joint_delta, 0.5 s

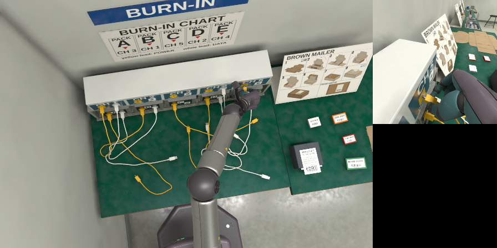R joints 5 58 -27 70 -18 19 106, 727 -302 196, 55 3 -84, 0 -100 -3, 3, tips 15 34 124, 17 60 126, 7 45 62, -10 43 56, -22 41 51. Torso joints 698. Base. Camera 363 34 1581, 18 -4 -98, -17 -99 0

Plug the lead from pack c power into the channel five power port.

R518505529451500574460497t503514496i502485495m500500500r500499500l501499500 B500500500
